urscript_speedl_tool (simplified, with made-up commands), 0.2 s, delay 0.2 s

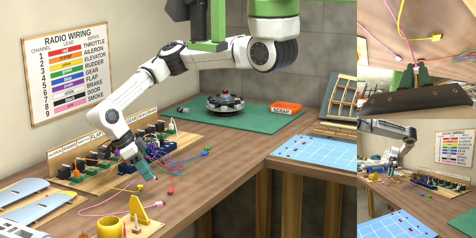R -116 679 1552, 50 86 4, -8 0 100, 17. Base. Camera 756, -1 31 95, 100 3 0

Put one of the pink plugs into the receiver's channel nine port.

speedl(in_tool([-0.144, 0.211, -0.025, -0.26, 0.59, -0.70]), a=5)
rq_move(255)
set_base([0.000, 0.000, 0.00])
